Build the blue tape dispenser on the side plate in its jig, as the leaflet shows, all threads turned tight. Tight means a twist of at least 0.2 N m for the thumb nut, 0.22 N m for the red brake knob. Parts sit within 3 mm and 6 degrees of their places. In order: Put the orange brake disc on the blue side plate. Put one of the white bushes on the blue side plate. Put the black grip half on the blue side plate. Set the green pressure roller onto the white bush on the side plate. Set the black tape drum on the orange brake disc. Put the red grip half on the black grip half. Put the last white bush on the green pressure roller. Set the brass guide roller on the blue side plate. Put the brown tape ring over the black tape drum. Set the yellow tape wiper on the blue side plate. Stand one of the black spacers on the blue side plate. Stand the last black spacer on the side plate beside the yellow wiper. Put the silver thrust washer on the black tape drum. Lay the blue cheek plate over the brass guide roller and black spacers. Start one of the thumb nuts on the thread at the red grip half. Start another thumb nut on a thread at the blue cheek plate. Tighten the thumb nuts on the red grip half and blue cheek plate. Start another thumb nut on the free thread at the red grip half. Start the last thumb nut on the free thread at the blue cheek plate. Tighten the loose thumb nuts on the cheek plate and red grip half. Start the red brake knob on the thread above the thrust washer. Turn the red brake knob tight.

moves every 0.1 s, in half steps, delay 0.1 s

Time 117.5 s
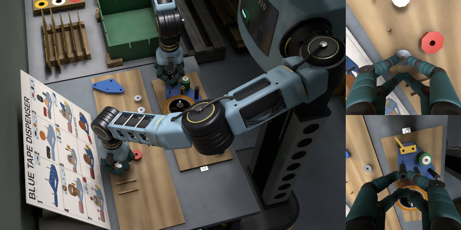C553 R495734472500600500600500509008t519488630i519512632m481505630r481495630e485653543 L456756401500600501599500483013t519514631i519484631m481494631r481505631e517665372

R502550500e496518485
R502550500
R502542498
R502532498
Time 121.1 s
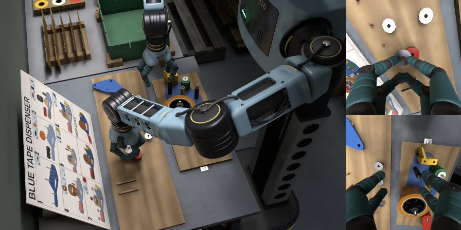C553 R482735474500600500591500541065t519459631i519540631m481540631r481459631e486650545 L465745410500600500599500483013t519514631i519484631m481494631r481505631e519657365

R372514528500428502500e494496487 L609442603e491466507
R372522526500428502500 L609446603e484468522
R378534527500428502500 L609450603e480480533
R389542523500430502500 L605456600500500498500
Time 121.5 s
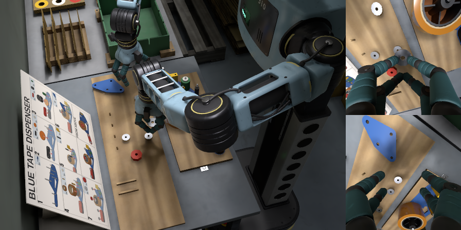C553 R460737479501600500565499576065t519459631i519541631m481541631r481459631e485649543 L483735428499600500599501483013t519514631i519484631m481494631r481505631e518650365

R412550520499440504500 L593470588
R435552514499450504500 L576486569
R462548508499464504500 L548508542
R483540503500476502500 L523522520
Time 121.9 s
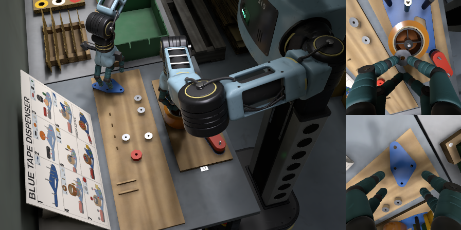C553 R442745483501600500533500594065t519459631i519541631m481541631r481459631e483653537 L499729443500600500599500483013t519514631i519484631m481494631r481505631e514649372

R496526499500486502500 L509522506
R500512498
hold
hold
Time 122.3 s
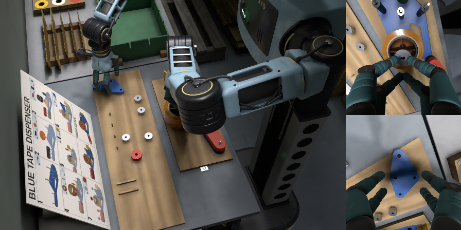C553 R440750483501600500522500598065t519459631i519541631m481541631r481459631e482657535 L502733446500600500599500483013t519514631i519484631m481494631r481505631e513651375

hold
R504504501 L501502496
R504510501 L501506496
R504516501 L501508496
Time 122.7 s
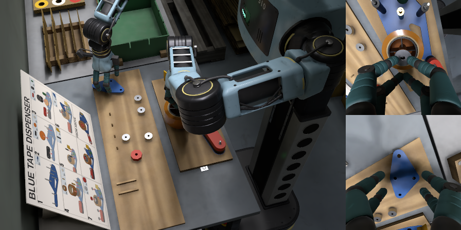C553 R440751484500600500522500598065t519459631i519541631m481541631r481459631e482657535 L502733446500600500599500483013t519514631i519484631m481494631r481505631e513651375

R502518498 L502510498
R502514498 L502510498
R502510498 L502510498
L502508500
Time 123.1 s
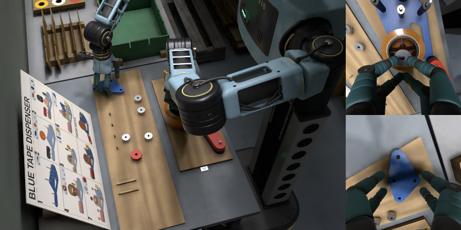C553 R440754484500600500522500598065t519459631i519541631m481541631r481459631e482658534 L502735445500600500599500483013t519514631i519484631m481494631r481505631e513652375

L502508498
hold
L502502498
hold
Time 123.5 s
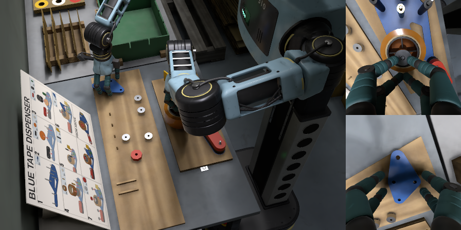C553 R440755484500600500522500598065t519459631i519541631m481541631r481459631e482659533 L502736445500600500599500483013t519514631i519484631m481494631r481505631e513653375

hold
Rt500512500i500489500m500488500r500512500 L502506498
Ri500488500 L504514499
Rt500512500i500488500m500488500r500512500 L504516499
Rt500512500i500488500m500488500r500512500 L502514498
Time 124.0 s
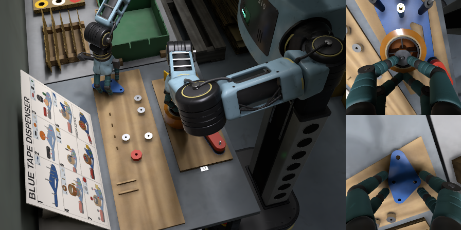C553 R440755484500600500522500598050t519468631i519534632m481533631r481466631e482659533 L502737445500600500599500483013t519514631i519484631m481494631r481505631e513653375

Rt500502499i500496499m500496499r500503499 L502508498
Rt500508498i500488497m500488497r500511497
Rt500508498i500488497m500488497r500511497
Rt500509498i500487497m500487497r500513497
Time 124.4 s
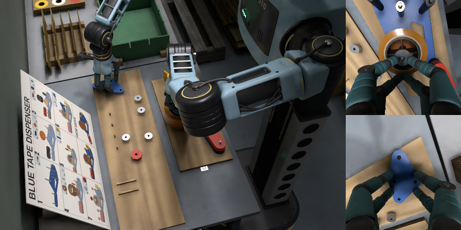C553 R440754484500600500522500598036t519474631i519527631m481527631r481474631e482659533 L502739445500600500599500483013t519513630i519484631m481494631r481505631e513654376

Rt500510498i500486497m500485497r500514497
Ri500484496m500484496r500515496
Rt500511497i500483495m500482495r500516495
hold
R502500500
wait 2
R504490499t500513496i500480494m500479494r500520494 Lt500492496i500514494m500514492r500487492
R506478499t500514496i500479493m500479493 Lt500500499i500504497m500500497r500500497
R517460497 Lt500510501i500493500m500484500r500516500
R533446495 L502496498t500513501i500489500m500479500r500521500
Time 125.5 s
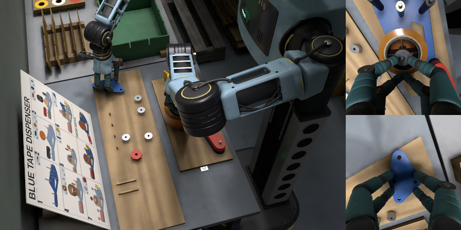C553 R440753484500600500522500598036t519475631i519527631m481527631r481474631e482658534 L502739445500600500599500483014t519514630i519484631m481494631r481506631e513654376

R564438492 L504476499t500512501i500488501
R591438490 L500456498500494500500i500493501
R615444488 L481460491498462500500t500502500
R628450486500498498500e515470535 L458476481496424499500i500499500
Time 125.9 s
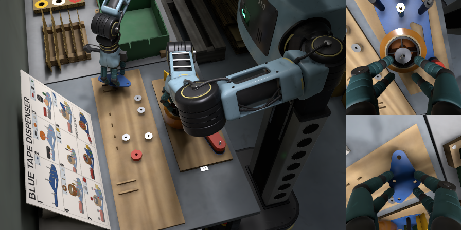C553 R449743483500600500522501598036t519475631i519527631m481527631r481474631e484652541 L502736445500600500599500484037t519527631i519474631m481475631r481525631e513652375

R634456483 L434502469494396499500
R638460484502498498500 L419518461494388499500
R640466484 L410530455494386499500
R640472484500498498500 L406538455496386499500
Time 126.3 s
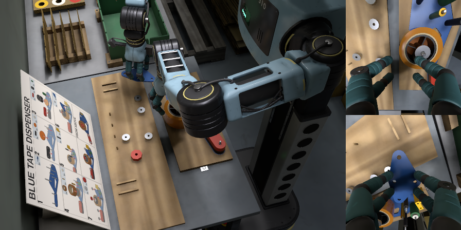C553 R471735480499600500521500598036t519475631i519527631m481527631r481474631e487648547 L492734441502600498593499536038t519527631i519473631m481473631r481527631e514653374

R638478484 L406542455496386499500
R632482485500498498500e489502480 L408546455496388497500
R614492486 L418550458496394497500
R589504490 L427550464498402498500
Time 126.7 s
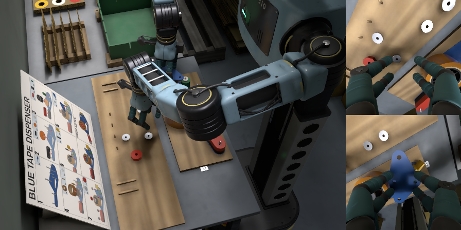C553 R495731477499600500520500598036t519475631i519527631m481527631r481474631e487648548 L475741434506600497549499587038t519527631i519473631m481473631r481527631e514659377

R556520493 L448546473498418500500
R529528497 L466538482500436500500
R510524500 L485524492500462500500
L494510497500482502500
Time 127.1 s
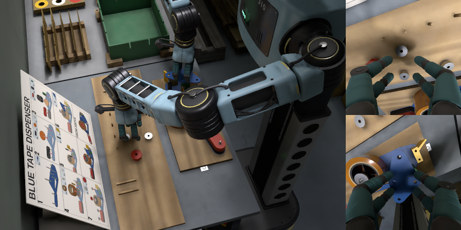C553 R506733476500600500520500598036t519475631i519527631m481527631r481474631e485651543 L465750429509600500499500600038t519527631i519473631m481473631r481527631e514665382

hold
hold
hold
R503502496500498500500 L502506500500496500500
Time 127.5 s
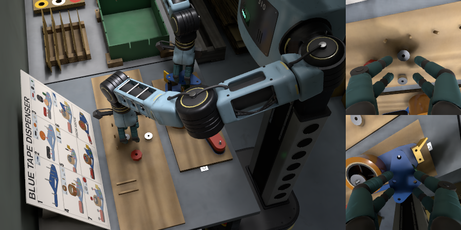C553 R506735476500600500520500598036t519475631i519527631m481527631r481474631e485651543 L464751428509600501491500600038t519527631i519473631m481473631r481527631e514666383

R503504496 L504512501500490500500
R503506496 L504518501
R502508498 L502520500
R502508498 L502518498
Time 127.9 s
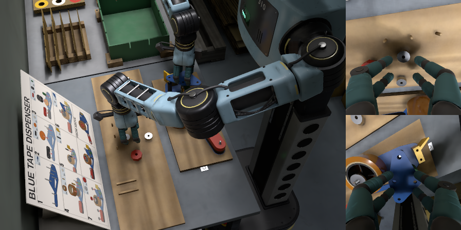C553 R506736475500600500519500598036t519475631i519527631m481527631r481474631e485652543 L464753429509600501487500599038t519527631i519473631m481473631r481527631e514667384

R502510500 L504514501
R502508500
R502508500
R502504498
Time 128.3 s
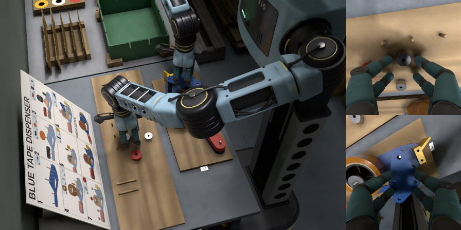C553 R506738476500600500519500598036t519475631i519527631m481527631r481474631e485653542 L464756429509600501486500599038t519527631i519473631m481473631r481527631e514669385

hold
hold
R502506498 Lt500494500i500506500m500505500r500494500
R502514498 Lt500488500i500512500m500511500r500488500
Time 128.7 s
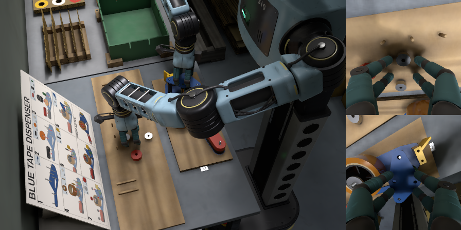C553 R506738475500600500519500598036t519475631i519527631m481527631r481474631e485653542 L464756429509600501486500599038t519527631i519473631m481473631r481527631e514669385

R502518498 Lt500488500i500512500m500511500r500488500
R502514498 Li500511500m500511500r500489500
R502508498 Lt500500499i500500499m500505500r500495500
Lt500501499m500505500r500496500
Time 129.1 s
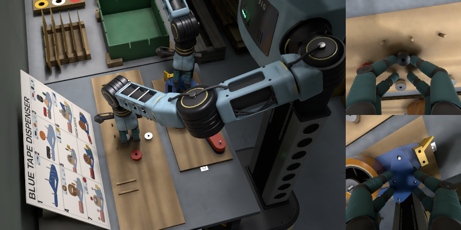C553 R506741475500600500519500598036t519475631i519527631m481527631r481474631e485655541 L464756429509600501486500599022t519518632i519480632m481485631r481514631e514669385

Lt500492498i500510497m500505498r500495498
Lt500487496i500518494m500511495r500488495
Lt500484494i500524491m500516492r500484491
Lr500487493
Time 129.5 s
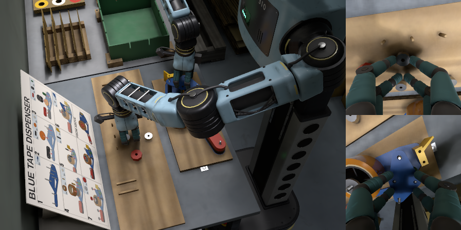C553 R506741475499600500519500598036t519475631i519527631m481527631r481474631e485655541 L464756429509600501486500599020t519517631i519481631m481493628r481506628e514669385

Lt500486495m500510495r500490495
Lt500490497i500517494m500504498r500496498
Lt500494498i500512496m500499500r500501500
hold
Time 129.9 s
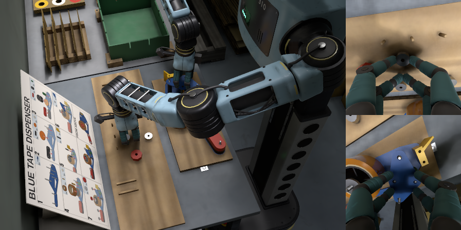C553 R506741475499600500519500598036t519475631i519527631m481527631r481474631e485655541 L464756429509600501486500599019t519517631i519481631m481493628r481506628e514669385

R500498500 Lt500493498
R500496500 Lm500501500
R500496498
hold
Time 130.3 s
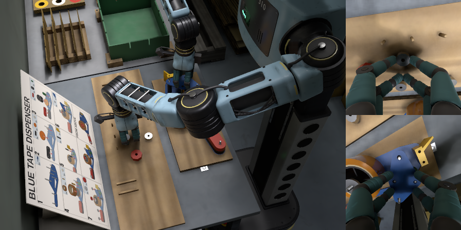C553 R506741475500600500519500598036t519475631i519527631m481527631r481474631e485655541 L464756429509600501486500599020t519517631i519481631m481492628r481507628e514669385

R503498496
R505500497
hold
R506500499
R506498501
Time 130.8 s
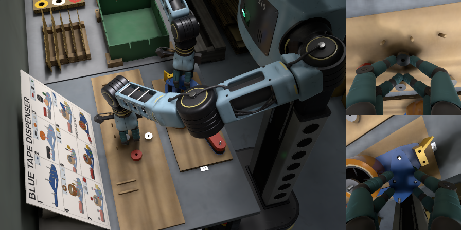C553 R506741475500600500519500598036t519475631i519527631m481527631r481474631e485655541 L464756429509600501486500599020t519517631i519481631m481492628r481507628e514669385

hold
R502500502
R500500502
R498500500
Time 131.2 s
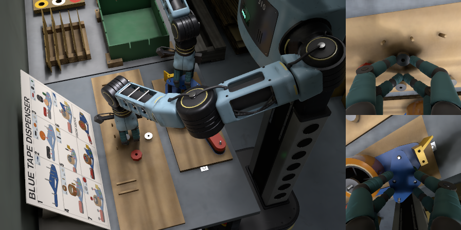C553 R506741476500600500519500598036t519475631i519527631m481527631r481474631e485655542 L464756429509600501486500599020t519517631i519481631m481492628r481507628e514669385

hold
hold
R501500496
R503502496
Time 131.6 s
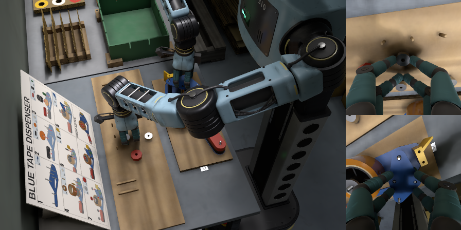C553 R506741476500600500519500598036t519475631i519527631m481527631r481474631e485655542 L464756429509600501486500599020t519517631i519481631m481492628r481507628e514669385

R504502499
R504502499
hold
hold
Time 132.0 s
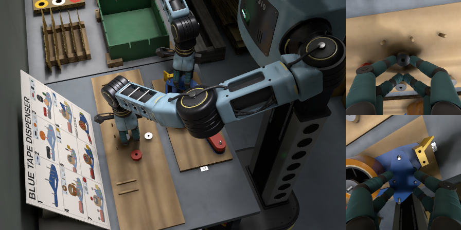C553 R506741475500600500519500598036t519475631i519527631m481527631r481474631e485655541 L464756429509600501486500599020t519517631i519481631m481492628r481507628e514669385

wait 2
Ri500479494 L502478498t500492497i500513496m500502499r500498499
Rt500508498i500485496m500485496r500514496 L504458499500494500500t500491497i500514495m500503499r500497499
Rt500499500i500497499m500497499r500501499 L518450499500460500500
R502496500t500492500i500506500m500506500r500493500 L538456502500420500500i500515495
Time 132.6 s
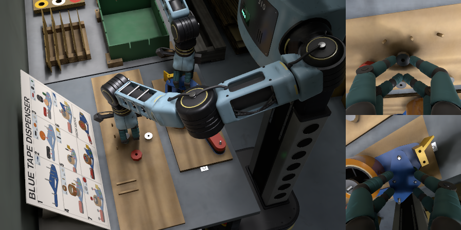C553 R506741475500600500519500598036t519475631i519527631m481527631r481474631e485655541 L464753429508600501486500599020t519517631i519481631m481493628r481507628e514667383

R502476498t500491500i500508500m500508500r500491500 L560462506500394500500t500489497i500517494m500505498r500495498e514472437
R500456498500494500500 L576466506500384498500t500488496i500520493m500507497r500493497
R484456497500466500500i500504500m500504500r500496500 L588470508502380498500t500486495i501522491m500509495r500491495
R464468498500436498500 L592472509500380498500t499485494i501524490m500511494r500489494
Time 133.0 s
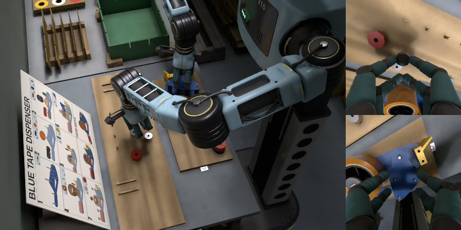C553 R506738475500600500518500598050t519467631i519533631m481533631r481467631e485653542 L472746430506600505437500577019t519516631i519481631m481493628r481506628e516662373

R442488497501414496500e497464495 L595474511500380498500t499483493i501526488m500513493r500487493
R428500495501404494500e493468491 L597476512500380498500i501528488m500514493r500486493
R418510495501402496500e491474480 L599478512500380498500t500483493
R414516494503402496500e489486478 L599480512500380498500
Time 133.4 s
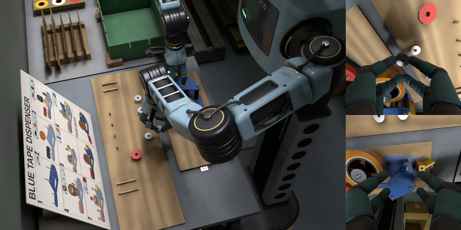C553 R497735475502600501474500597052t519466631i519534631m481534631r481466631e485647543 L488741431501600508401499515019t518516631i519481631m481494628r481505627e521660363

R412522494502402498500e488494474 L597480512502380498500
R414528494502402498500e487502468 L595484513502380498500
R418534495502402498500 L591488513500382498500
R422540496504406499500 L585492512500382498500
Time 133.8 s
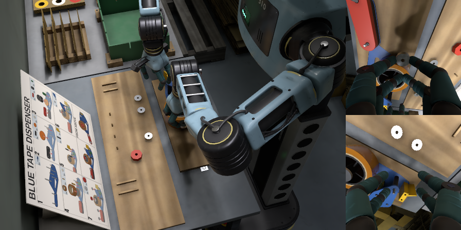C553 R482739474504600504425500566052t519466631i519534631m481534631r481466631e483646538 L504738433495600508416499446018t518516631i519481632m481494628r481505628e525662357

R434544497504414501500 L573498510500382498500
R448546498502424500500 L559506510500388498500e533578509
R466542499502440500500 L538520506500422498500e541582509
R482534499502458502500 L520528501500460500500e541570507
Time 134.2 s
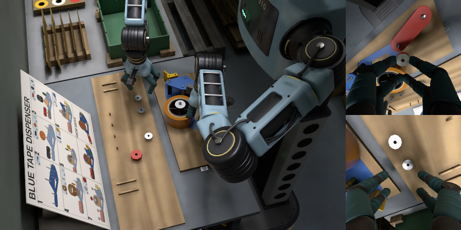C553 R469746474502600508402501519052t519466631i519534631m481534631r481466631e480648532 L517737435492600503471500404018t518516631i519481632m481494628r481505628e529672358

R494522499502476502500 L508524499e528540502
Lt500488496i500520492m500507497r500493497
L502504500500500500500t500492498i500514495m500501500r500499500
Lm500501499
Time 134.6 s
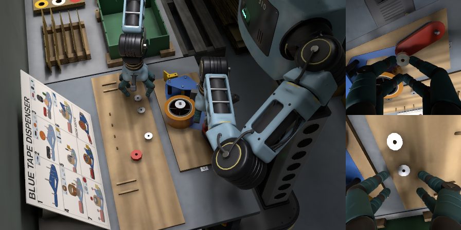C553 R466751473500600509400500499052t519466631i519534631m481534631r481466631e480651529 L520741435491600501488500401019t518516631i519481632m481494628r481505628e534681359

Lr500498499
R502500500500498500500t500505500i500495500m500495500r500505500 Lt500491497
R500504500500486500500 L502502500
R498510502500474500500t500505500i500495500m500495500r500505500 L502506500
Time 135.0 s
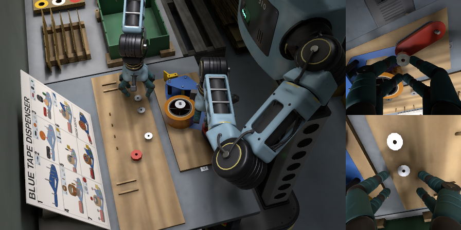C553 R466751474500600509400500499051t519467631i519533631m481533631r481467631e480651529 L520741435492600501488500401020t518517632i519481632m481492628r481506628e534681359

R498518502500478500500t500501500i500499500m500498500r500501500 L502508500
R500522502t500505500i500492499m500491499r500508499 L502510500
R500518500500496500500t500502500i500498500m500498500r500502500 L502510500
R500512500t500506499i500491498m500491498r500509498 L502510500
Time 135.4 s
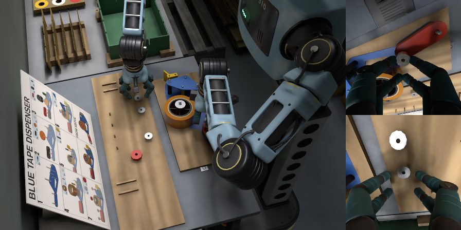C553 R466754474499600509401500487041t519471631i519529631m481528631r481471631e480652528 L520742435492600501488500401020t518517632i519481632m481492628r481506628e535681359

R502506500t500499500i500501500m500502500r500499500 L502508500
Rr500498501 L502508500t500490496i500516494m500504498r500497498
Rt500498501 Lt500491497i500515495m500503499r500498499
Ri500502501
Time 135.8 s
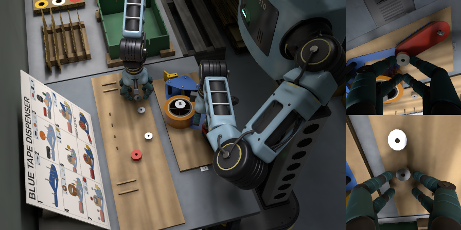C553 R466756474499600509401500486035t519473631i519525630m481525631r481475630e480653527 L520744435492600501488500401019t518517631i519481632m481492628r481506628e535682359

hold
hold
Rt500512500i500488500m500489500r500512500
hold
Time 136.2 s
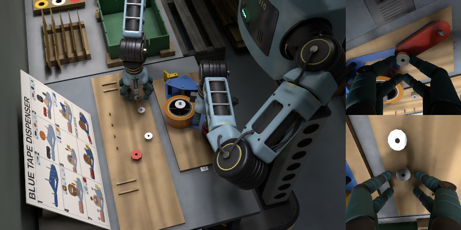C553 R466756474499600509401500487037t519473631i519527631m481527631r481473631e480653527 L520744435492600501488500401019t518517631i519481632m481493628r481506628e535682359

Rt500513500i500487500m500488500r500513500
Rt500501500i500499500m500495500r500506500
Ri500500499m500495500r500505500
Rt500507498i500492497m500496499r500505498
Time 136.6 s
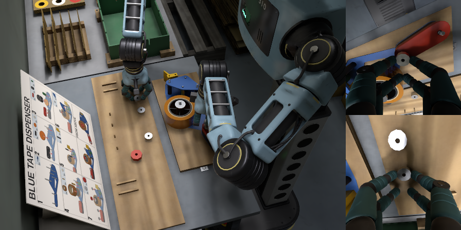C553 R466756474499600509401500487022t519482632i519520632m481515631r481486631e480653527 L520744435492600501488500401019t518517631i519481632m481493628r481506628e535682359

Rt500513495i500482494m500488495r500513494
Rt500518493i500474490m500481491r500520490
Rt500518492i500471487m500481490r500519490 L502500500
Rm500486492r500514492
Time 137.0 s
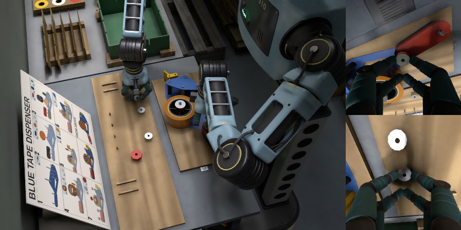C553 R466756474499600509401500487018t519484631i519519632m481507628r481495628e480653527 L520744435492600501488500401019t519517631i519481632m481493628r481506628e535682359

hold
hold
R502490500
R506478501500494500500
R520460501500466500500e504484525
